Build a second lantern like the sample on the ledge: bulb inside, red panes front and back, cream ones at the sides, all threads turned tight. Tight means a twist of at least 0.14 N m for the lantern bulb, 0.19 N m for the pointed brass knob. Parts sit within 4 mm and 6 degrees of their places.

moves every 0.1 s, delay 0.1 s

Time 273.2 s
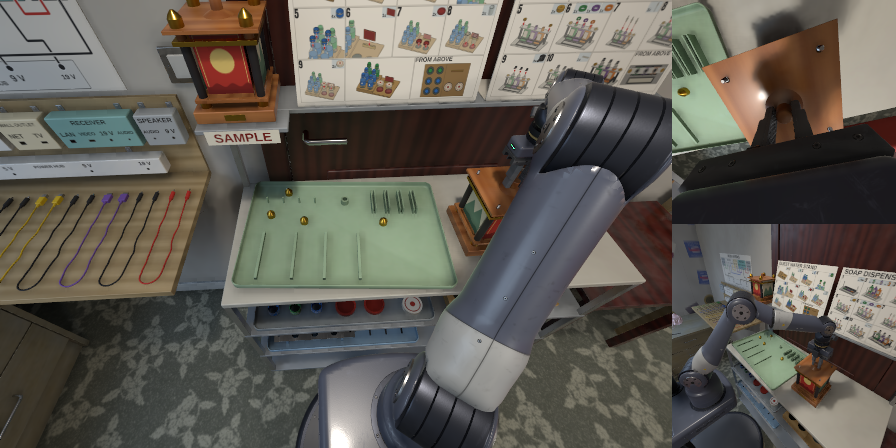C551 R611623380500600500600500507032e567542312

hold
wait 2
R500487499500500500505
R498476500500499500500
R484477501501494500500
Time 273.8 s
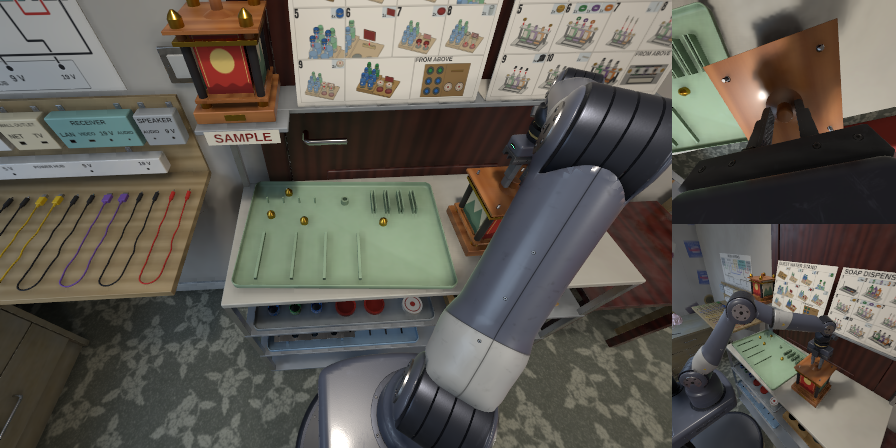C551 R611620380500600500600500508037e566541311

R468486502500489500500
R457491503500485499500
R452497503500482500500
R450504503500481500500
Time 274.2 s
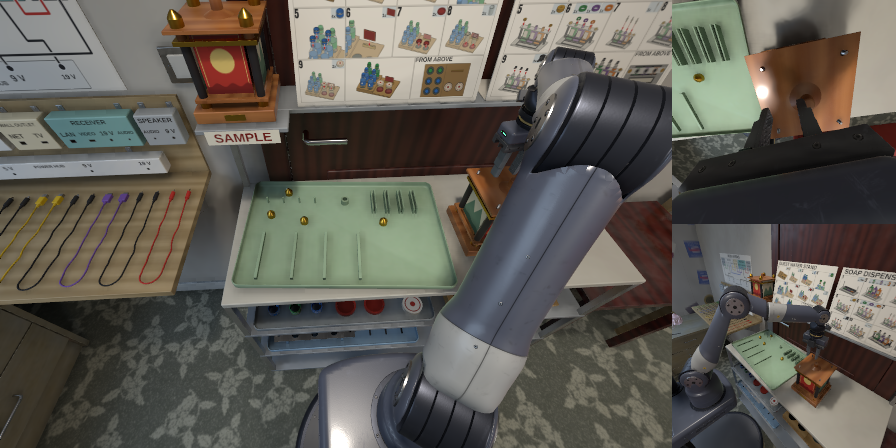C551 R597614382501600500597499525037e558536308

R451511504500482500500
R454519503500483500500
R456526503500484500500
R457530503500484501500
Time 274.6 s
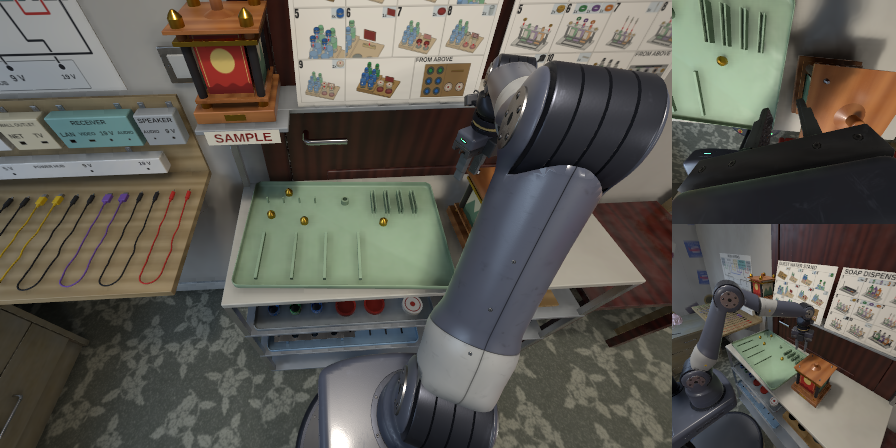C551 R576621384501600500586499550037e550534308

R457531503500484501500
R458530503500485500500
R458529503500485500500
R458529503500484500500
